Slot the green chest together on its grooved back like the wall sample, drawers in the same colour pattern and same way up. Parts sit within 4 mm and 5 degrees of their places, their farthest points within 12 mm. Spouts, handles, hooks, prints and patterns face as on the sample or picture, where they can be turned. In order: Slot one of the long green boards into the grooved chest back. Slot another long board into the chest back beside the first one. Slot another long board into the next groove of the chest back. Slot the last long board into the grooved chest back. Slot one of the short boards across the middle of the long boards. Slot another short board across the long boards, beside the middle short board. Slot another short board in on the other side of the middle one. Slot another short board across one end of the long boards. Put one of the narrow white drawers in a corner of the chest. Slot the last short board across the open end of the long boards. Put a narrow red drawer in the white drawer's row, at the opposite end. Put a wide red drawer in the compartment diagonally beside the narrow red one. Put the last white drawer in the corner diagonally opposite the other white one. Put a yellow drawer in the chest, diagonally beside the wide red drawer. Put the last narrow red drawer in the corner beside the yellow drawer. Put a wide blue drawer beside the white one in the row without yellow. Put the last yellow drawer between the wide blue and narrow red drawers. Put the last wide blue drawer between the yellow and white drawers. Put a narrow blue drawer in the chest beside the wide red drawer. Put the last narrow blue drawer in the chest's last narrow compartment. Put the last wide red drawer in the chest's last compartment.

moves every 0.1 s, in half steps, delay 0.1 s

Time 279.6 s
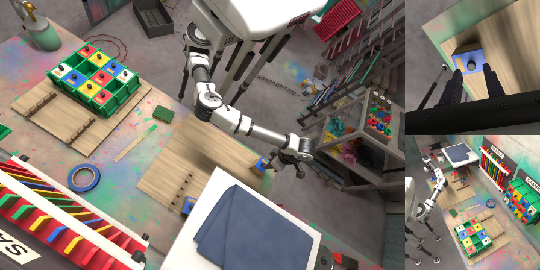C566 R620687296500600500430501428036e537638332

R498536503
R501544503498500499500
R501540503
R500524500500500500465
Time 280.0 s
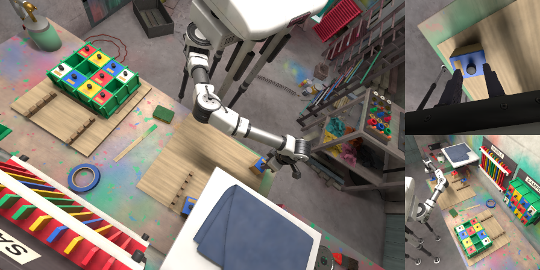C566 R620693297501600500430500428036e536641331

R500512500
R500508500
hold
hold
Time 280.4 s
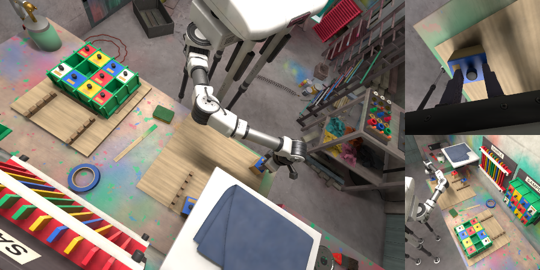C566 R620697297501600500430500428026e535643331

hold
hold
R500486500
R500474500
R499462502
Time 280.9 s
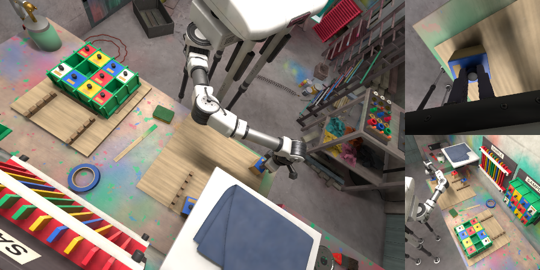C566 R620697297501600500430500428017e535642331

R492460505500504500500
R474466513500512500500
R450478522500524500500
R428486532500534500500e419486508
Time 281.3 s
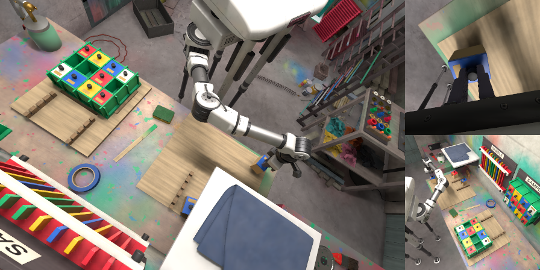C566 R618689298501600500428500431017e534638332

R418486537500538500500
R411486541500540500500
R411486541500542500500
R411490541502542501500
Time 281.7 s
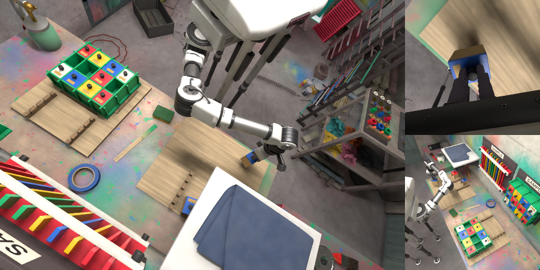C566 R602686304501600499413500450017e516635334

R413490542503542499500
R411490541503542499500e412488539
R411488541500542500500e413512534
R411490541500542500500e415514538
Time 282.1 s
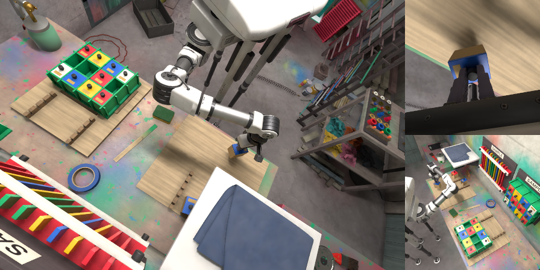C566 R585684313501600499403501478017e498631341

R412490539500542500500e417504546
R409488540502542501500
R411488541502542501500
R411490541502542501500
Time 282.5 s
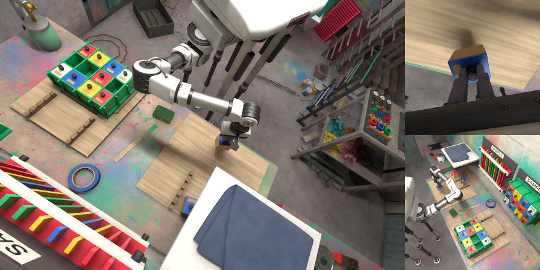C566 R567682320501600499400501507017e481632351

R411490541500542500500
R411488541500542500500
R411488541500542500500e437498584
R411490541502542501500
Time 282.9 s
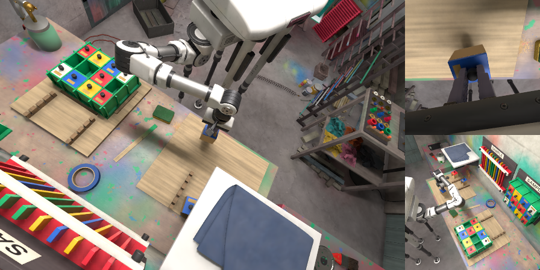C566 R549680328501600498406501535017e466629366

R411490541502542501500
R411488541502542501500
R411488541500542500500
R411490541500542500500e459512601
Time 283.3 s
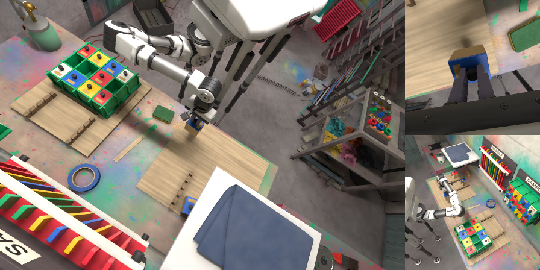C566 R531677336500600499421501561017e455629385

R411490541500542500500
R413490542502540501500
R411488541502540501500
R411488541502542501500e492498609
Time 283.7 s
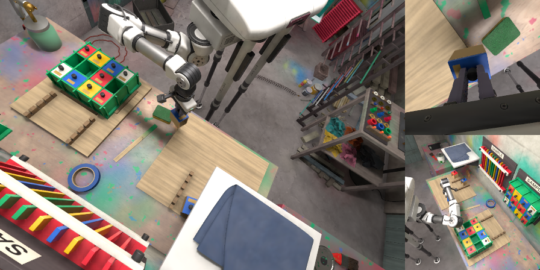C566 R514675344500600499441501581017e448631406

R411490541500542500500e501496609
R413490542500542500500e505500603
R413490542502542501500e506508592
R411488541502542501500
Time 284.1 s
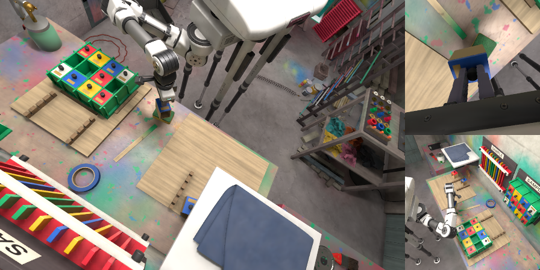C566 R496673352500600499467501594017e448632427

R411488541502542501500
R411488541500542500500
R410490542500542500500
R410490542500542500500
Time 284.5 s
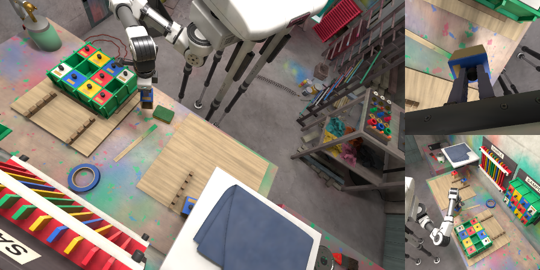C566 R478671360500600500496500600017e450633443

R411490541502542501500
R413490542502542501500e518504545
R413492542501540503500
R417496539499538502500
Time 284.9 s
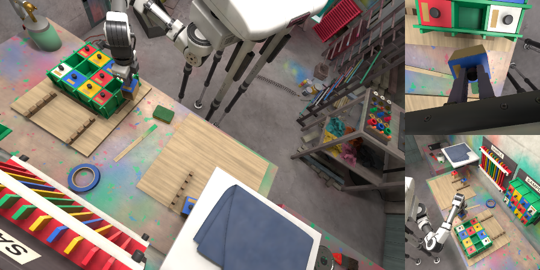C566 R461669368500600500525500597017e454634455

R423500536502536501500
R445506526502528501500
R466510515502518501500
R484508507
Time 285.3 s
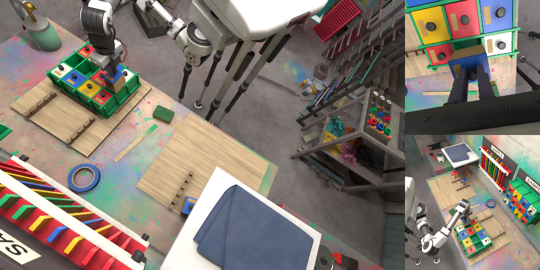C566 R446669375500600501548499588017e457635461

hold
hold
hold
hold
R501508498498500499500
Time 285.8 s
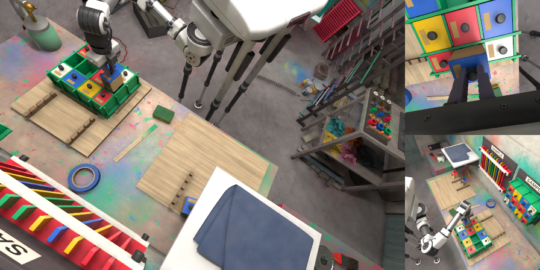C566 R444670376499600501550499586017e457635462

R501516498e505498508
R500518500498500499500e511488509
R500514500e512482507
R500512500e506494506
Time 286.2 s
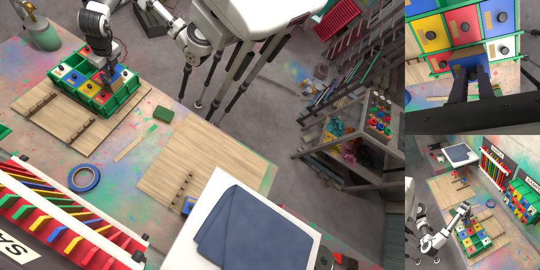C566 R444672376500600500550500586017e458634462

R500512500e502500504
R500508500
hold
hold
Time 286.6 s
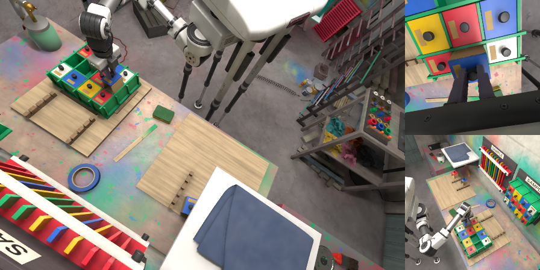C566 R444675376500600500550500586017e459633463

R500508500
R500520500
R500538500
R500550500
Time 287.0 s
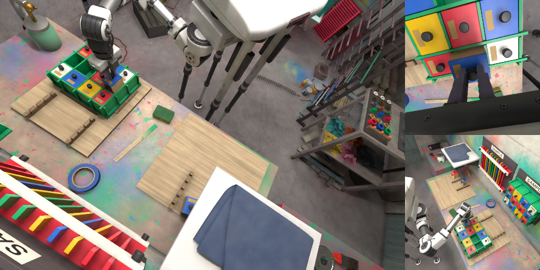C566 R444677376500600500550500586017e459634463

R500558500
R500556500
R500544500
R500530500
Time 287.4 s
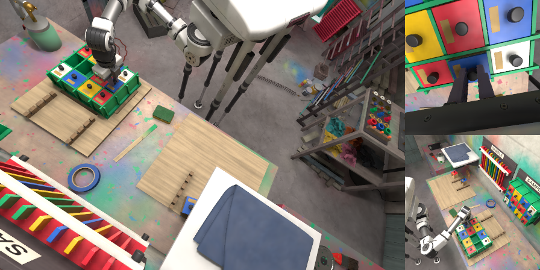C566 R444688375500600500550500586017e458639465

hold
hold
R500502500500500500514
hold
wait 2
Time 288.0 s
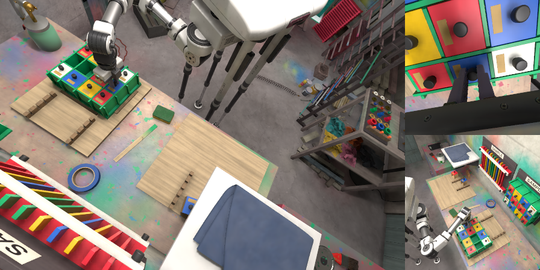C566 R444690376500600500550500586017e458640465

R500500500
hold
hold
hold
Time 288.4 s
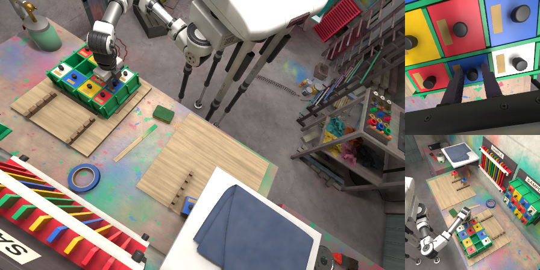C566 R444690376500600500550500586031e458640465

hold
R500488500
R502474497500498500500
R510464483502488504500
R522466467503476506500
R531474451504466509500
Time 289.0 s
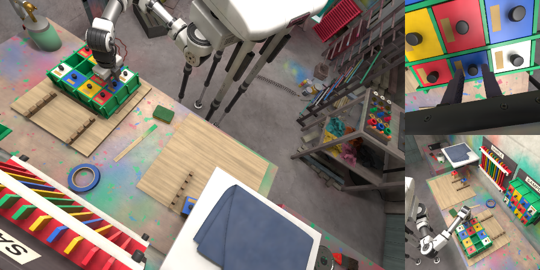C566 R444686375500600500548500588031e458638464

R534484446504462509500e477488449
R535490444503460511500e477490445
R536496442503458511500e478492443
R536498442502458513500
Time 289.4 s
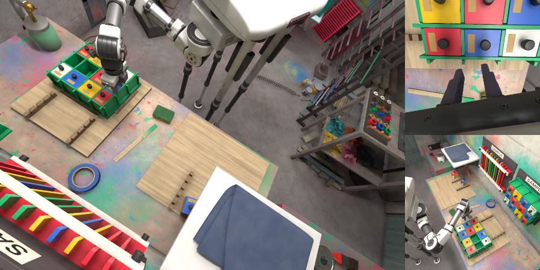C566 R451682364492600502525500597031e453634454

R534500441500460512506
R534500441500460512500
R534502441500460512500
R537502441497460512500
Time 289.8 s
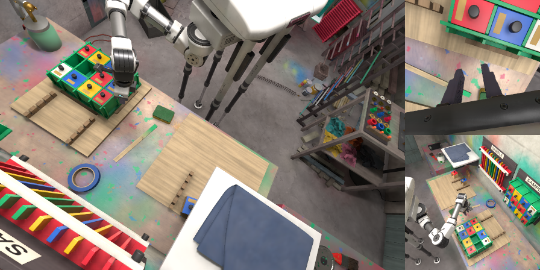C566 R458682353484599499497500600033e450632442

R537502441496460511500
R537502441496460511500
R535502440496460511500
R536502438496460511500
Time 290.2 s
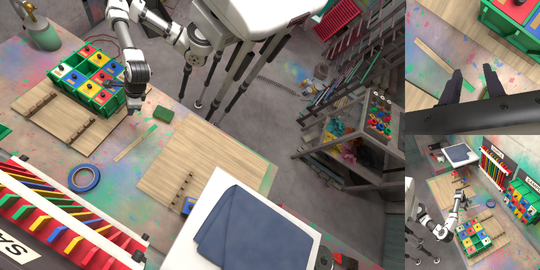C566 R466682341477597492469501595037e448631431

R538502439494460510500e493510445
R538502439494460510500e493510449
R538502439492460509500
R538502439492460509500
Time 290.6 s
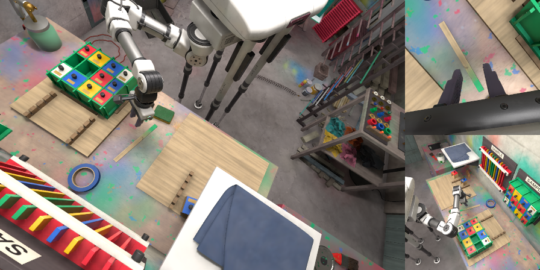C566 R473683329473595481444501583037e447632420

R538502439492460509500
R538502439491460507500
R541502438491460507500
R541502438490460506500
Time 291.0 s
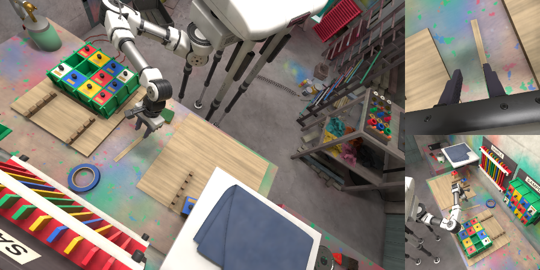C566 R481683317475592469423500564037e447633411

R541502438489458507500
R540502440488460505500
R543502439488460505500
R543502439489460503500
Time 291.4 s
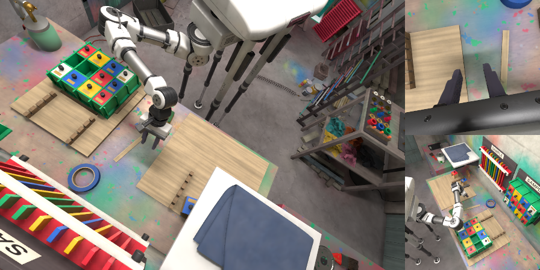C566 R489684305481588456408500540037e447636404

R543502439489458503500
R543502439487460502500
R544502440487460502500
R543502442487460502500
